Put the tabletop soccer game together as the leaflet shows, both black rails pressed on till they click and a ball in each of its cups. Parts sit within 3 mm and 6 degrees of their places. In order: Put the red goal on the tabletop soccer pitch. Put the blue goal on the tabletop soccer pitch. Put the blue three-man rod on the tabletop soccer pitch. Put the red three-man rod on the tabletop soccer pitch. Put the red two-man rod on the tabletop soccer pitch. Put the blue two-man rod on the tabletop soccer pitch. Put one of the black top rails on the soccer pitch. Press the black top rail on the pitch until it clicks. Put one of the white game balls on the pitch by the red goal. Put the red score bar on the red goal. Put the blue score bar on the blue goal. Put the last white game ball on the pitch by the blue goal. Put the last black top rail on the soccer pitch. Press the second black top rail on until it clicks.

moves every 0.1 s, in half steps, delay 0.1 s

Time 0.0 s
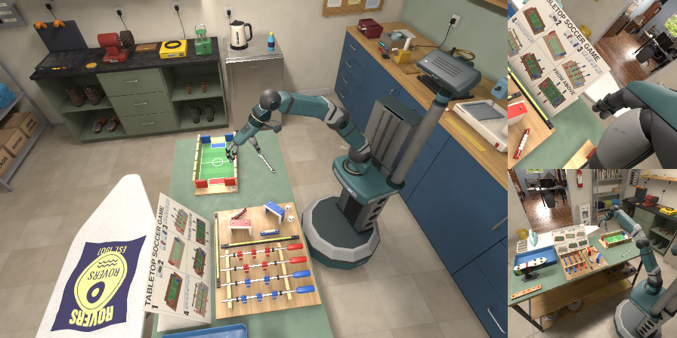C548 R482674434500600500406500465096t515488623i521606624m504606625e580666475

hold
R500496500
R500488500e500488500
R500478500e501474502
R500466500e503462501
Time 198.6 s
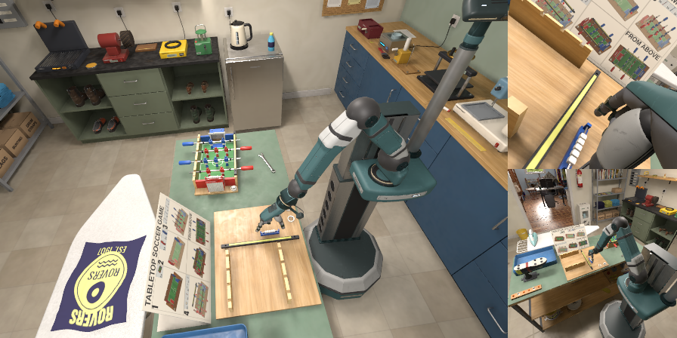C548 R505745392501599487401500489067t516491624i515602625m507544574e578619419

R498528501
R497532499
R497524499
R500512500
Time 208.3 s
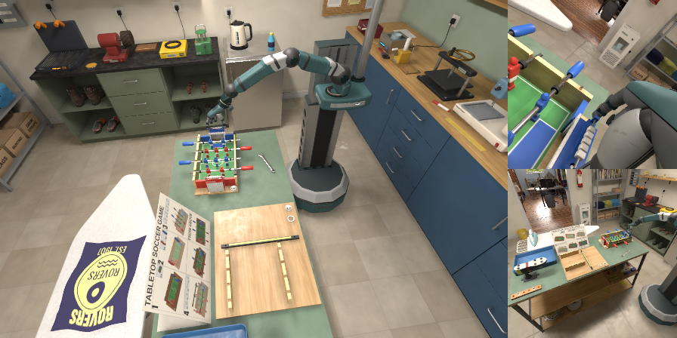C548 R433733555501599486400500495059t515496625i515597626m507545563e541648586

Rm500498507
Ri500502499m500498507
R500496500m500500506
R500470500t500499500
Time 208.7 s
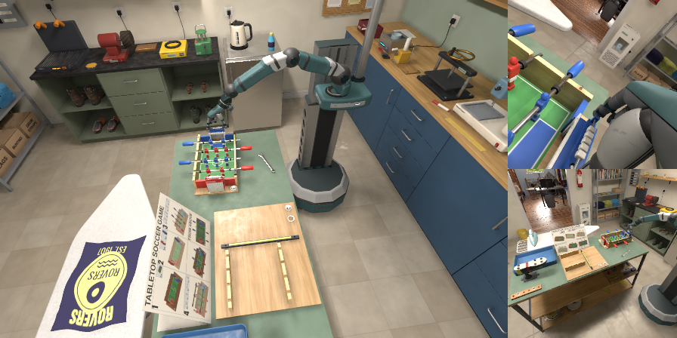C548 R433733555501599486400500495064t515491624i515599626m507543570e541648586

R500448500m499501503
R502454499
Rm500500501
R500498500
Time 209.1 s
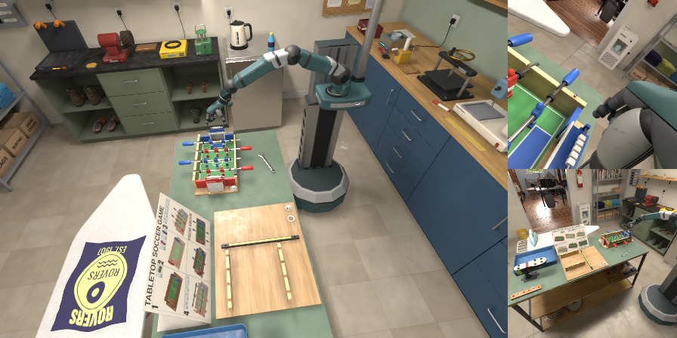C548 R433725555500599486400500495065t515490624i515598626m506544574e543645586

hold
hold
hold
R517502476498498501500t500513500i500492499
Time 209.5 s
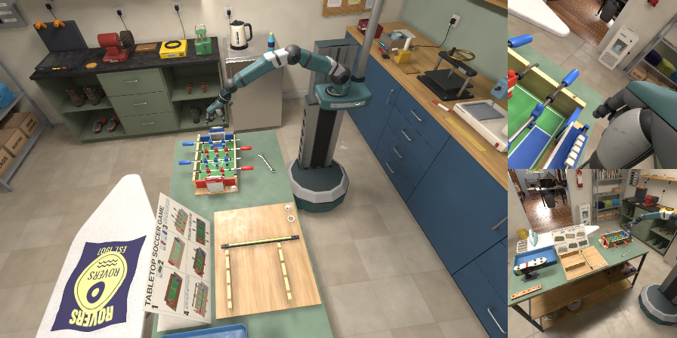C548 R433725555501599486400500495065t515491624i515598626m506543574e543645586

R537504448497496499500
R554506427496492501500t500511500i500492499
R560508418496492501500t500511500i500490500
R564508413496490501500t500513500i500487500
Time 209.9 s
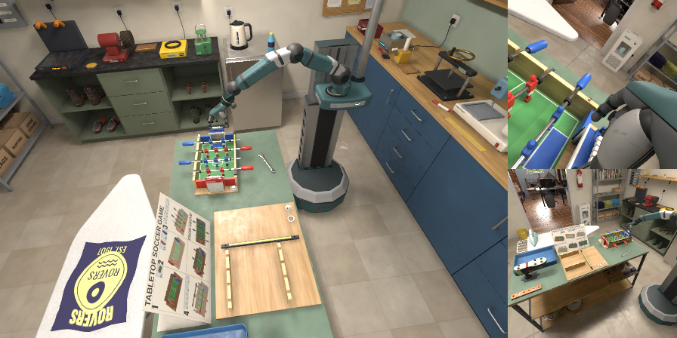C548 R441726544501599484400499491047t515504624i515589625m506543574e548640582

R566506412494490499500t500512500i500488500
R567506410494490499500t500510500i500489500
R566508409494490499500t500508500i500495500
R566508409494488499500t500502500i500496500
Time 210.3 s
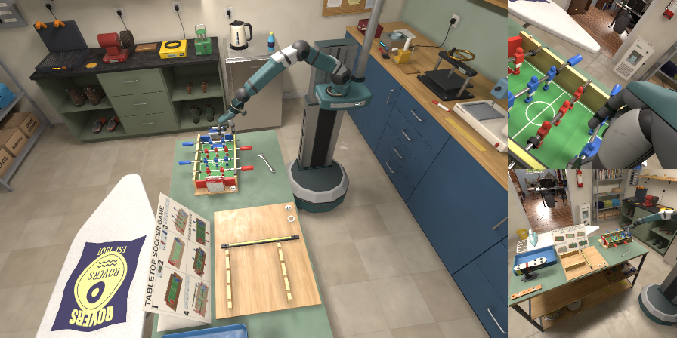C548 R454728526502598480401499485025t515518625i515574626m506543574e553635575

R566508409494488499500t500503500
R566508409494490499500i500496499
R566508409494490499500t501506499i501492499m500500498
R566506409494488499500t500501500i499500500m499500500
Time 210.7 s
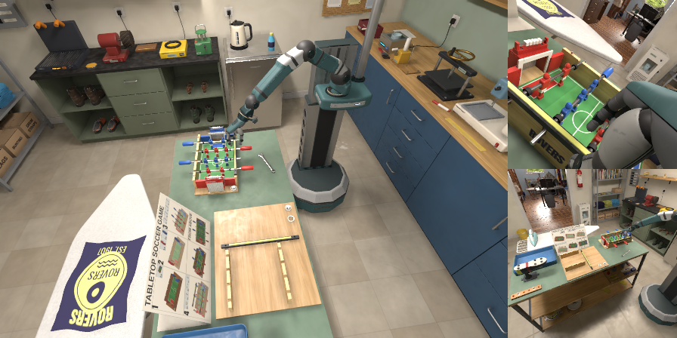C548 R467729508504597477403499477020t515522625i515570625m506543574e558634568

R566506409494488499500m500500501
R566508409493488497500i499504500
R566508409495490496500
R566508409495488496500
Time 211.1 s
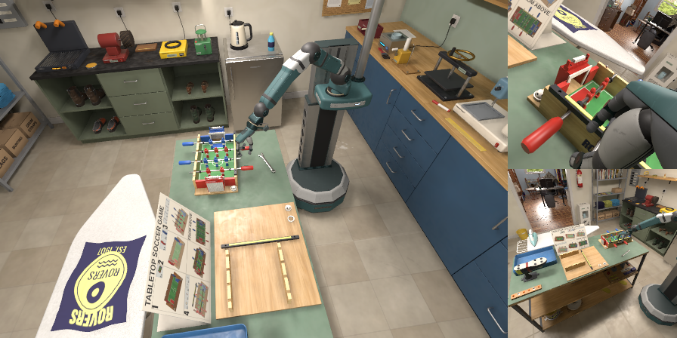C548 R480731490507596474405499469019t515523625i515571625m506543574e563634561

R567508410494488499500
R567508410494488499500
R566506412493490497500
R566508409495490496500
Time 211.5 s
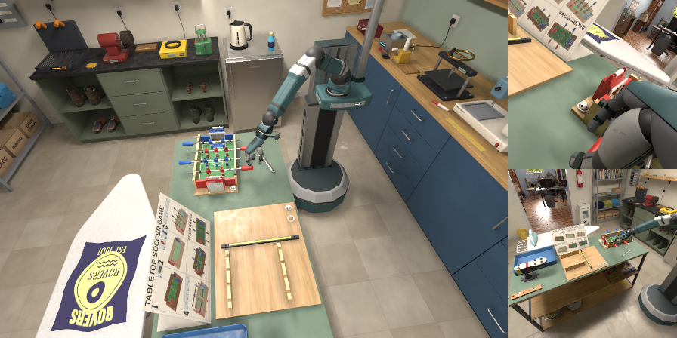C548 R494732472511595471408499461020t515523625i515571625m507543575e567637553

R566508409495490496500
R566508409493490497500
R566508412493490497500
R566506412494490499500
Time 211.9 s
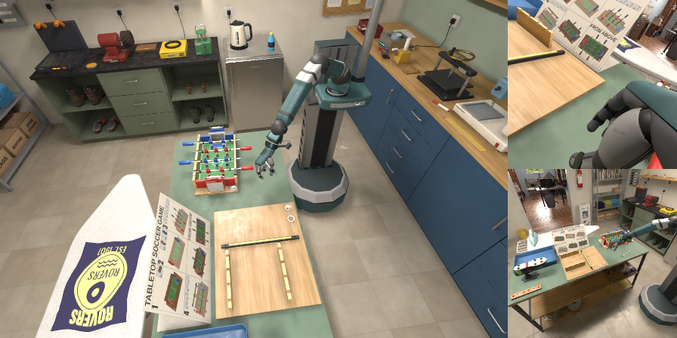C548 R507734454515594468411499455020t515523625i515571625m507543575e571642545

R566508412495490496500
R566508412495490496500
R564510413495490496500
R556526426496492498500
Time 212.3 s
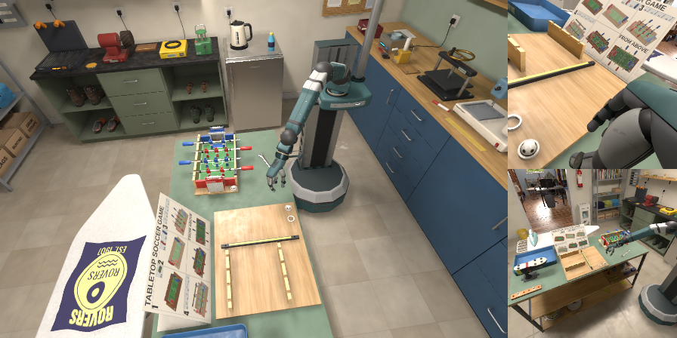C548 R520735436520592467414500449020t515523625i515571625m507543575e576651537

R545542442496494498500
R527550465
R511546485
R502530496
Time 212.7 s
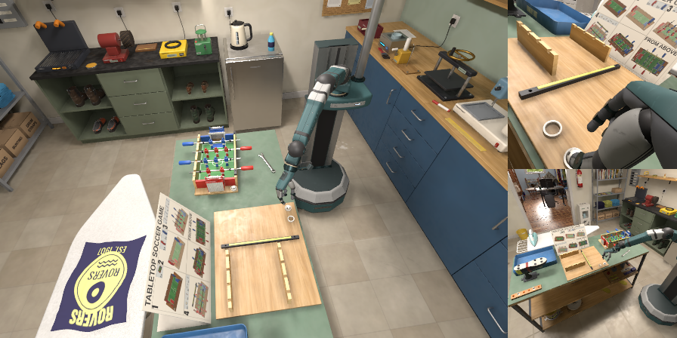C548 R528744425522592466416500446020t515523625i515571625m507543575e577661532

hold
hold
hold
hold
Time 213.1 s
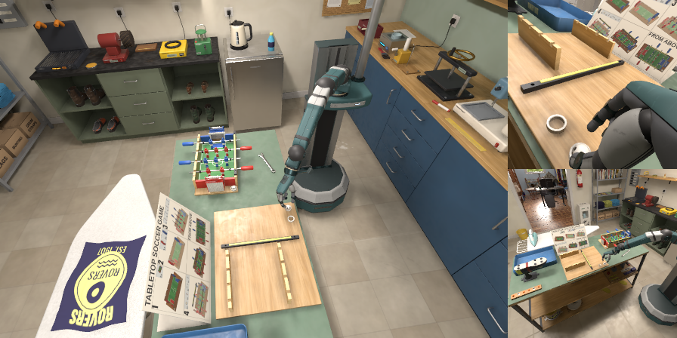C548 R528746425522591466416500446020t515523625i515571625m507543575e577662531

hold
R500514500
R498528501
R498532501
R500526500
R500514500
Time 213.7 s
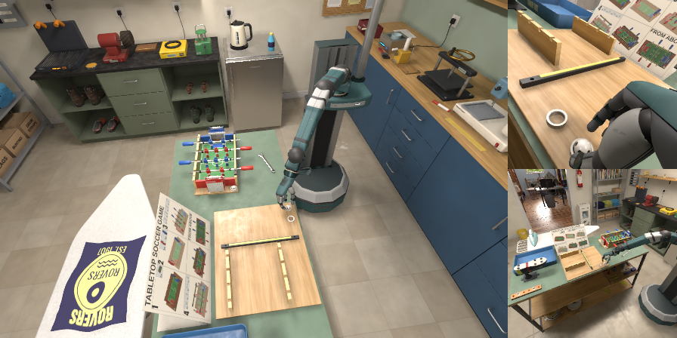C548 R528751425522591466416500446020t515523625i515571625m507543575e576665531

hold
hold
hold
Rt500506500i500496501
hold
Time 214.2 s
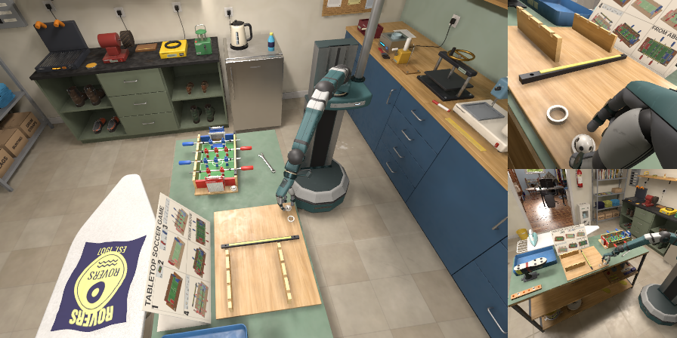C548 R528752425522591466416500446016t515525625i515570626m507543575e576666531

Rt500506500i500495500
Rt500505500i501493500
Rt500505500i501493500
Rt500505500i501494500
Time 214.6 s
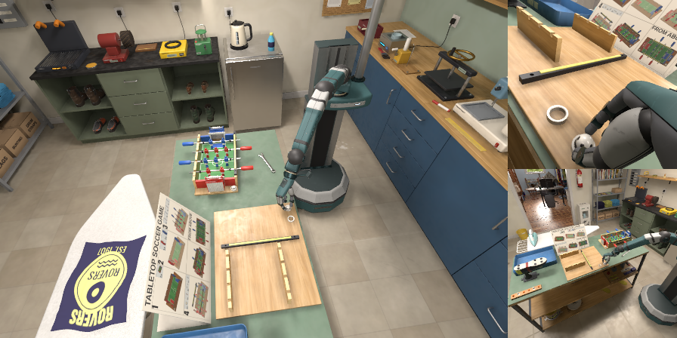C548 R528752425522591466416500446008t516530625i516564626m507543575e576666531

Rt500502499i500496499
Rt500506498i500493498m500500498
Rt500509497i501491497m500500497
Rm500500497
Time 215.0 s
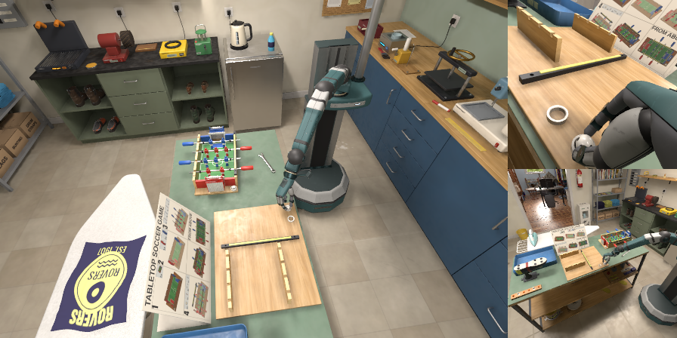C548 R528752425522591466416500446007t515531625i515562626m507544573e576666531

R500492500t500510497i501491497m500500497
R498478501t500509498m500500497
R489466520500502500500t501509498m500500497
R473464552500508500500
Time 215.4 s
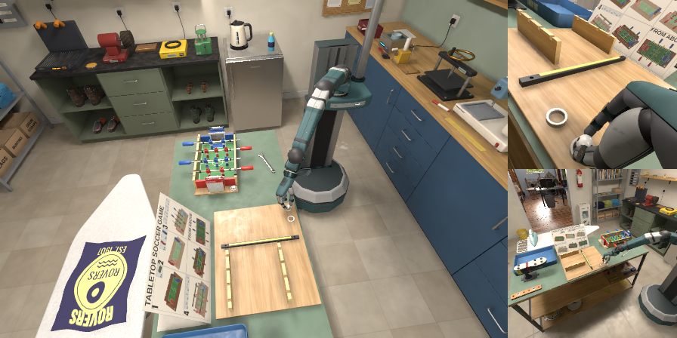C548 R527749426522591466416500446007t515531625i515562625m507544569e576662532

R458468580500512500500m500500497
R451472594500514500500
R445476600500514500500m500500497
R445478603502516499500
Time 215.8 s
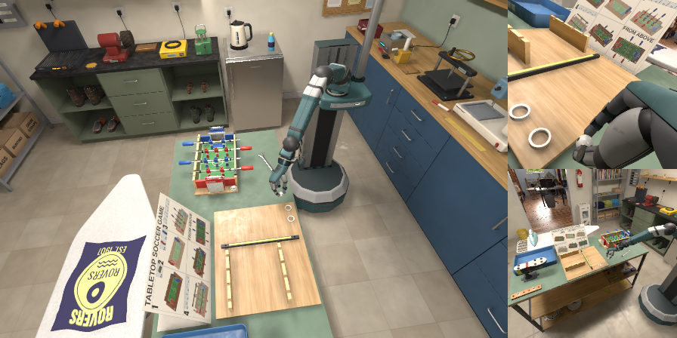C548 R516742447518591463411499455007t515531625i515562625m507544566e573647540

R445478603502516499500m500500497
R445478603502516499500
R445478600500516500500
R445480603500518500500m500501499
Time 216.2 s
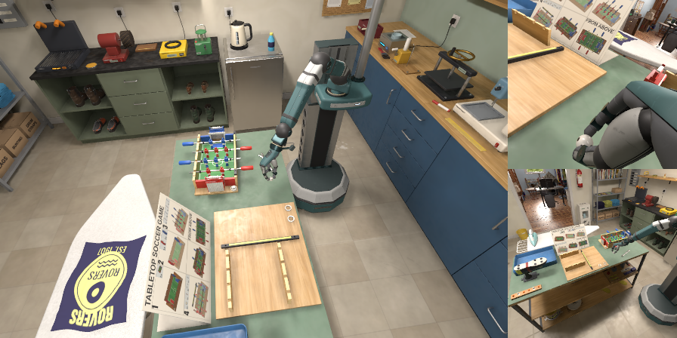C548 R505738467513591461406499466007t515531625i515562625m507544563e570637550

R445478603502518499500
R443478602502518499500
R443478602502518499500
R445478603500518500500
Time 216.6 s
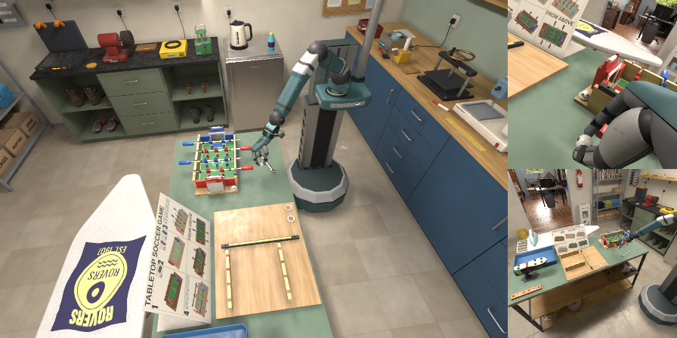C548 R495734485509591460403500478007t515531625i515562625m507545563e568630560

R443478604500518500500
R443478604500520500500
R445478603502520499500
R445480603502520499500
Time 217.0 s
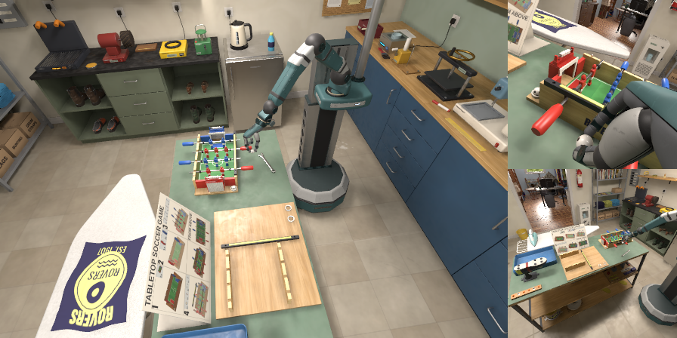C548 R484729506504591459400500491007t515531625i515562625m507545563e566625570

R443478604501520502500
R445480603501520502500
R446478605500520500500
R446478605502520499500
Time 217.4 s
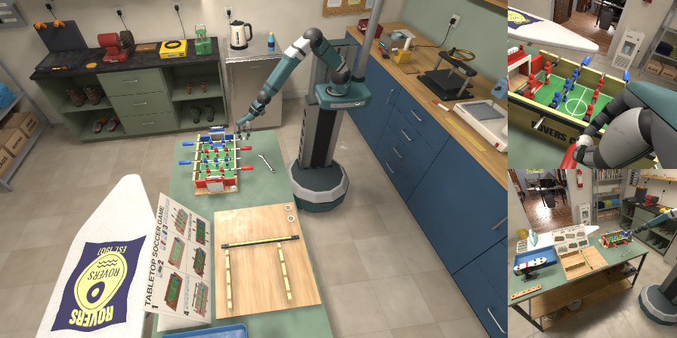C548 R473725526498591459400500505007t515531625i515562625m507545563e564622579

R444478606500520500500
R445478603500520500500
R445484603500520500500
R448496601500518500500
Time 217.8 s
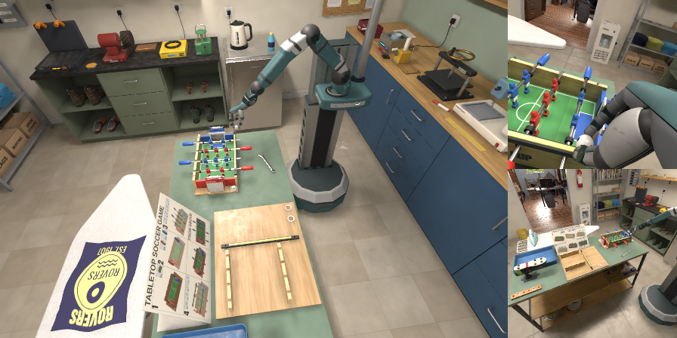C548 R462721547492591460402500520007t515531625i515562625m507545563e562621587

R459526581500514500500
R473560550501508502500
R489588522
R497596509500502500500
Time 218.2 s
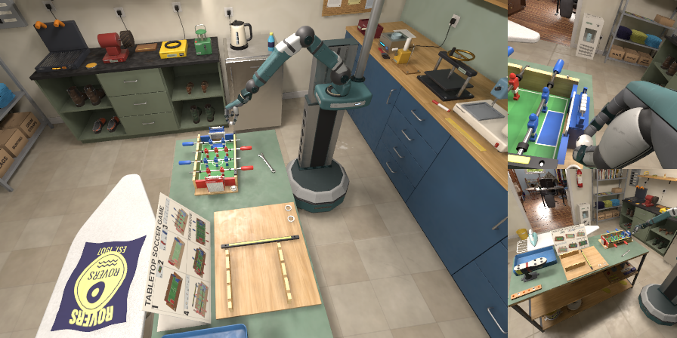C548 R456734558489591461404500526007t515531625i515562625m507545563e555627589

R501592504
R499580503
R500556500
R500526500
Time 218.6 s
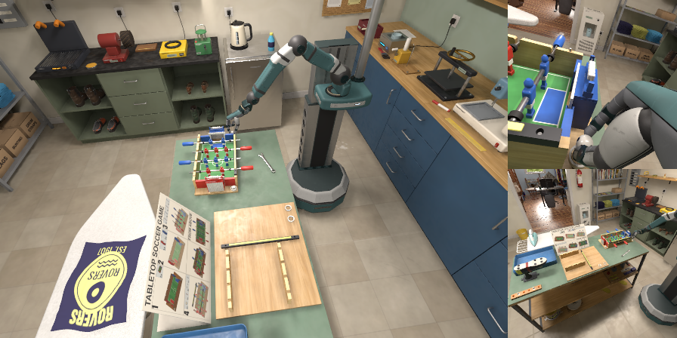C548 R455748558489591461404501527007t515531625i515562625m507545563e548636588

hold
hold
hold
R500504500
R501506502
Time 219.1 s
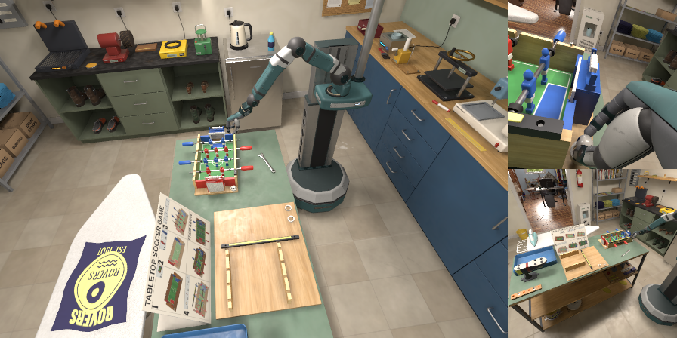C548 R455748558489591461404500527007t515531625i515562625m507545563e548637588

R501510502
R501510502
R500510500
R500508500
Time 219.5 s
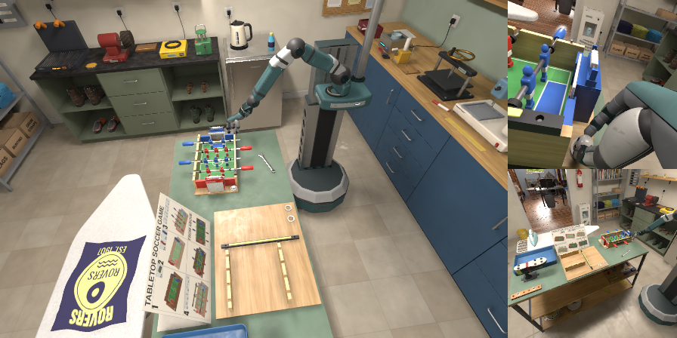C548 R456750559489591461404500527007t515531625i515562625m507545563e547638588

R500508500
R500506500
hold
hold
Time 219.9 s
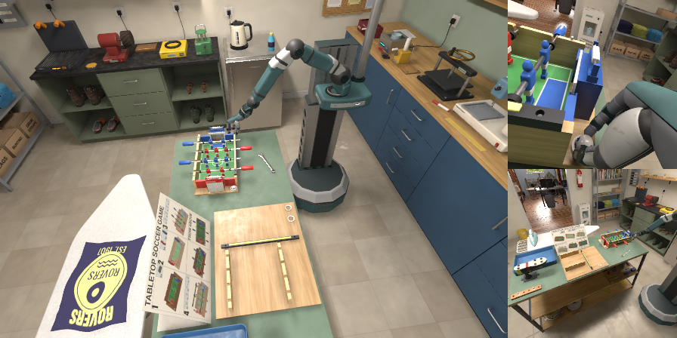C548 R456752559489591461404500527007t515531625i515562625m507545563e546639588

R500500500
hold
Rt501507498i501494498
Rt500502500i500498500
Rt500499500i500501500
Rt500497500i500503500
Rt500495500i500505500
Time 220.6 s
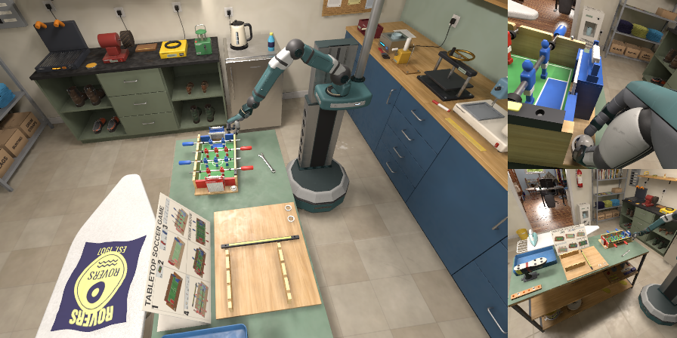C548 R455752559489591461404500527010t515529625i515564626m507545563e546639588

Rt500495500i500506500m500499505
Ri500503500m500499506
Rt500499500m499500506
Rm499500506
